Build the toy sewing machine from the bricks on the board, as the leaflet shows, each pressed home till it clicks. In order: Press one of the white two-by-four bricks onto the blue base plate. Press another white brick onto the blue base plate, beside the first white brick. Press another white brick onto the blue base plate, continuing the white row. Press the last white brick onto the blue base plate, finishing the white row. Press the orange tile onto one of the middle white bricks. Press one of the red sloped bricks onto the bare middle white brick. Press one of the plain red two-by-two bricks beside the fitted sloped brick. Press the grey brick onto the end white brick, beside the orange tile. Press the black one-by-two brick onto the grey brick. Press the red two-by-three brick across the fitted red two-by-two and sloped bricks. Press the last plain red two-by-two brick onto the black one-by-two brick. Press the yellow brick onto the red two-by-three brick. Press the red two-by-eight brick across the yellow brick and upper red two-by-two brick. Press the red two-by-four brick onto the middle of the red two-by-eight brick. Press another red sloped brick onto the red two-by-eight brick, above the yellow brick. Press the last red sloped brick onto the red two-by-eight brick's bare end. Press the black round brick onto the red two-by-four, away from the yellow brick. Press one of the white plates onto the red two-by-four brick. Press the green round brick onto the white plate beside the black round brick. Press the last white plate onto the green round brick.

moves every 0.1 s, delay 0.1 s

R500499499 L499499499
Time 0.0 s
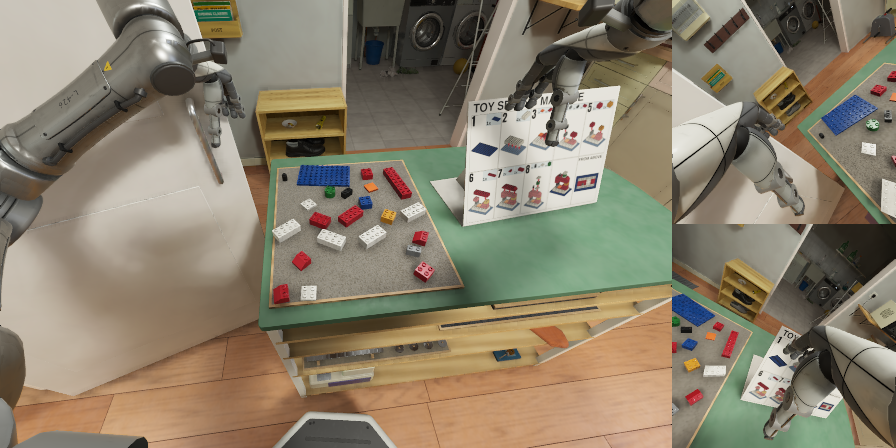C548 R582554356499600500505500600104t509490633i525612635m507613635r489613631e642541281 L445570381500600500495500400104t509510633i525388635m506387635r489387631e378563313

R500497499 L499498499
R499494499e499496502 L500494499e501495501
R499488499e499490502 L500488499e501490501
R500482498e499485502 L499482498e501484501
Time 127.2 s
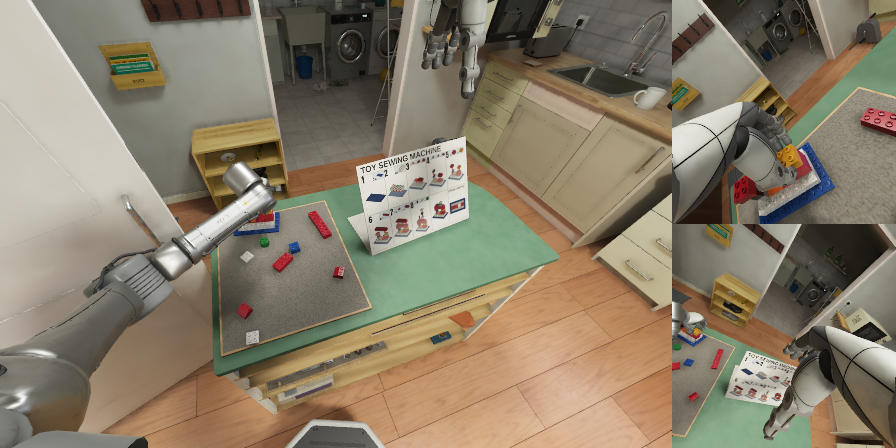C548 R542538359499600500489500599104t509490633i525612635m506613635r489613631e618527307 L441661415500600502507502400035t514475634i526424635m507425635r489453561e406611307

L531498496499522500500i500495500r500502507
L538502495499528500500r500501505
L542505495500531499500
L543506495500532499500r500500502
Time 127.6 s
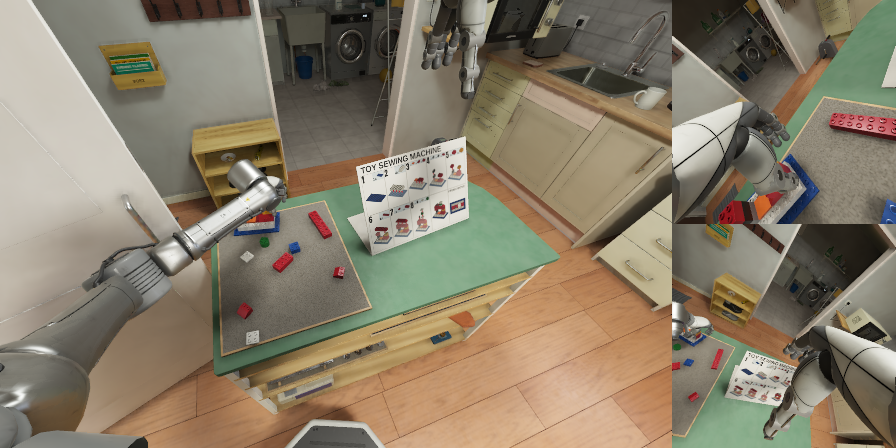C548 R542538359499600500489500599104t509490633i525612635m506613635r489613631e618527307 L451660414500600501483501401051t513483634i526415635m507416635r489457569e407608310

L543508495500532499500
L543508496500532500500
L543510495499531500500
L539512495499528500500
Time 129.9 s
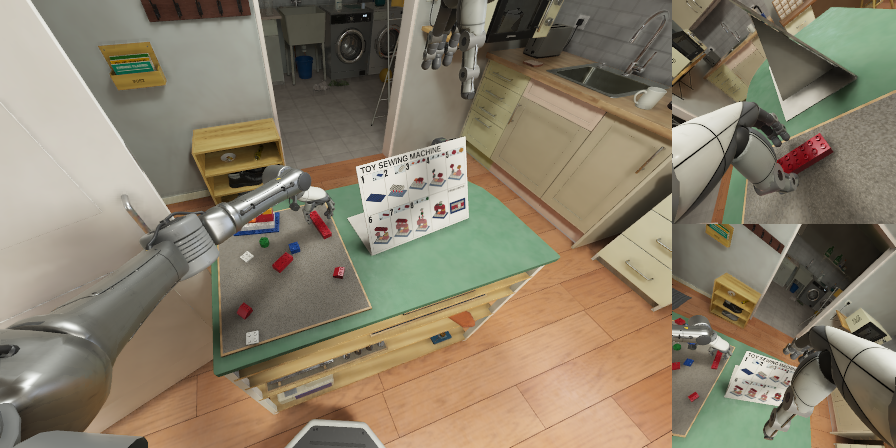C548 R542538359499600500489500599104t509490633i525612635m506613635r489613631e618527307 L486672411500600500413500451052t513483634i526415635m507416635r489457571e429599323

L499507498t502489500i500511500m500511500
L499501498t502490500i499511500m500511500
Lt501491500i499510500m500510500
Lt500496499i499501500m500502499
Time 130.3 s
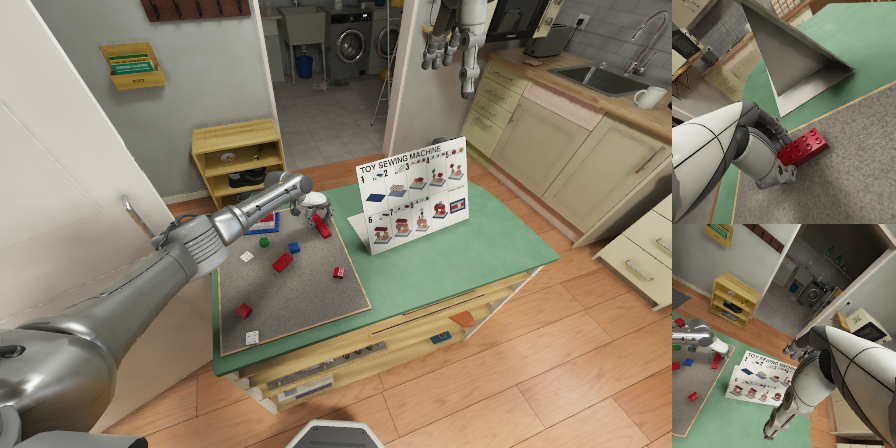C548 R542538359499600500489500599104t509490633i525612635m506613635r489613631e617527306 L486677410500600500412500452029t515472634i526427635m507427635r489457571e433600322

Lt502480494i499506498m500507496r500500497
Lt504466487i498512495m499513493
L499497498t504465485i498516494m499516492r500500497
L499489497t504464485i498520493m499519492r500500497
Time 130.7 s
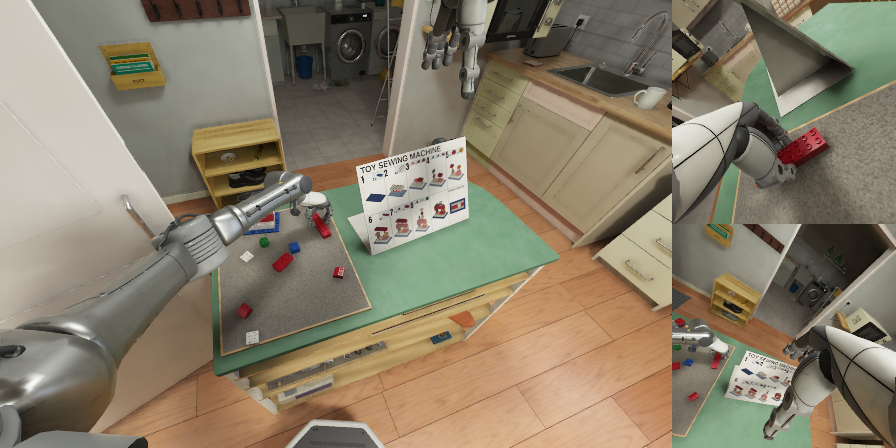C548 R542538359499600500489500599104t509490633i525612635m506613635r489613631e618527307 L486677411500600500412500452026t515470634i526428635m507428635r489457569e433600323

L497478497501498500500t503465486m499520492r500500497
L490464498501494500500t503465486r500500497
L480456499500489500500t504465485i497519494r500500497e463490498
L467457499499482500500t504464485m499519492r500499497
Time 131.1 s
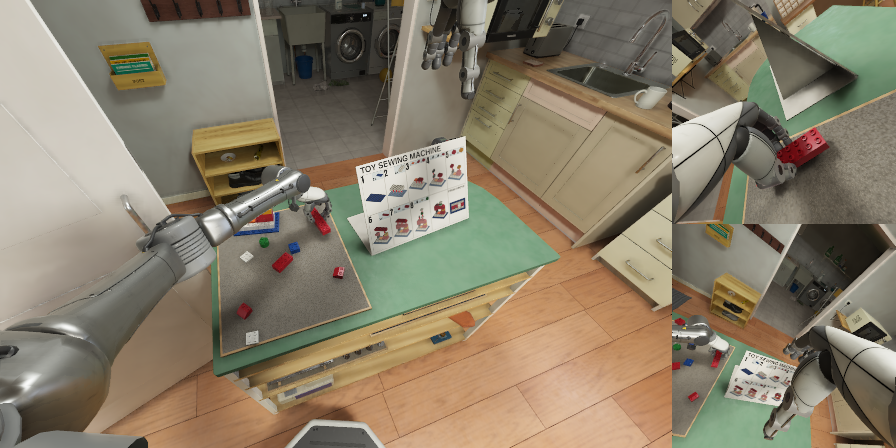C548 R542538359499600500489500599104t509490633i525612635m506613635r489613631e617527306 L484669410500600501414500449025t515470634i527429635m507428635r489457566e425600321

L457464500499475499500t504464485r500499497
L450473500500471499500t504464485
L447481501500469500500t503464485r500499498
L447487501500469500500t503464485
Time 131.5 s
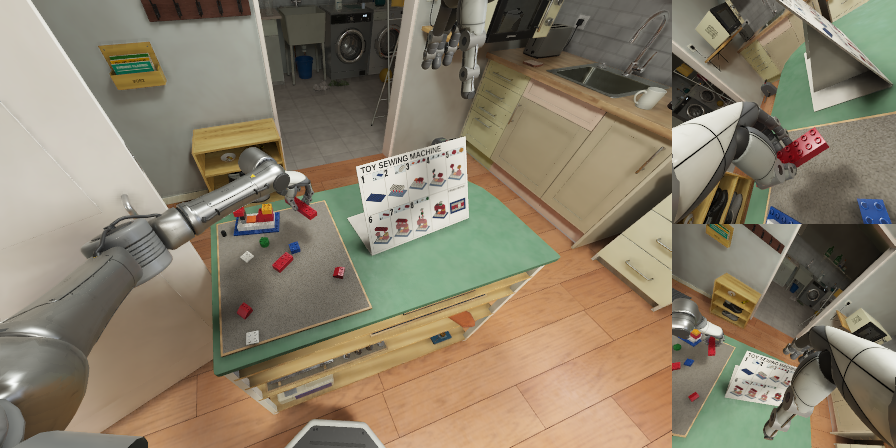C548 R542538359499600500489500599104t509490633i525612635m506613635r489613631e618527307 L468654411500600500435500424025t515470634i526428635m506428635r489456562e406598317

L447490501500469500500t503464485r500499499
L447494501500469500500t503464485r499498499
L448498501500469500500t503464485
L453503501500472501500t503464485
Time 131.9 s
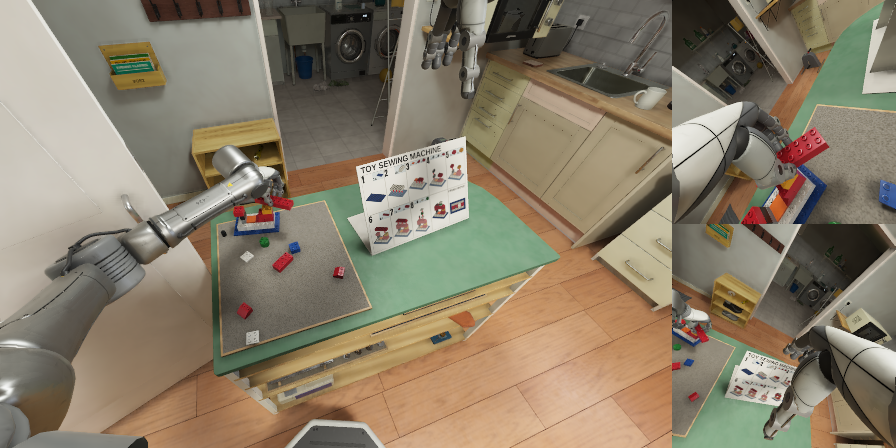C548 R542538359499600500489500599104t509490633i525612635m506613635r489613631e618527307 L449650412501600500468501405025t515470634i526428635m506428635r489455561e396601310

L460506500499476501500t503464485
L474509500499484501500t503464485
L486511499500491501500t503464485
L494509499t503464485
